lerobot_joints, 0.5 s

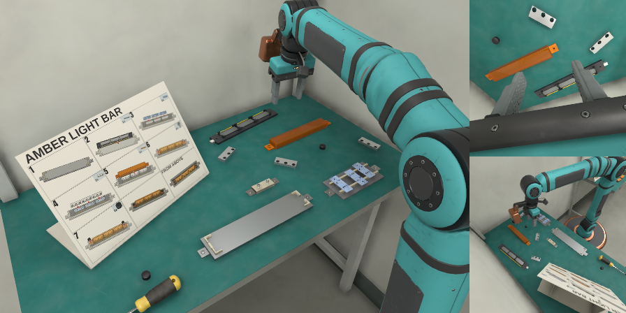R joints 24 2 91 1 80 -8, 648 -259 226, 12 -4 -99, 28 96 -1, 64. Camera 26 399 732, 62 -47 -63, -61 -79 -1
{"j1.pos": 24.0, "j2.pos": 1.6, "j3.pos": 91.4, "j4.pos": 0.7, "j5.pos": 79.6, "j6.pos": -7.9, "grip.pos": 58}

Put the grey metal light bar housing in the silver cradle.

{"j1.pos": 16.3, "j2.pos": 6.8, "j3.pos": 94.7, "j4.pos": -15.5, "j5.pos": 59.6, "j6.pos": 40.4, "grip.pos": 58}
